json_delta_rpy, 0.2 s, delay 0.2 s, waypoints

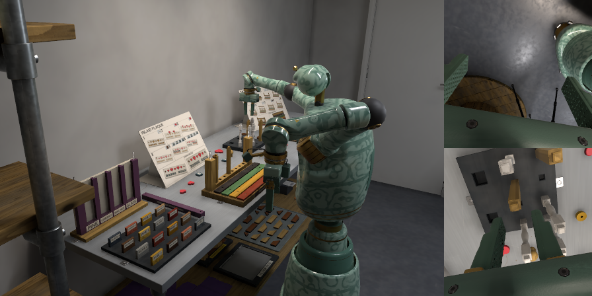R 525 -605 209, -1 0 -100, -97 23 1, 32. L 176 563 275, 0 1 -100, 0 -100 -1, 110. Base. Camera 13 1641 839, 27 -90 -35, -96 -29 0

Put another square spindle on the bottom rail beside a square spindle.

{"right": {"position": {"x": 2.0, "y": -4.8, "z": -10.5}, "rotation": {"roll": -0.4, "pitch": -0.4, "yaw": -1.4}}, "left": {"position": {"x": 0.2, "y": 0.2, "z": -0.7}, "rotation": {"roll": -0.3, "pitch": 0.2, "yaw": 0.1}}, "base": {"forward": 0.3, "left": 0.6, "turn_left": -0.1}}
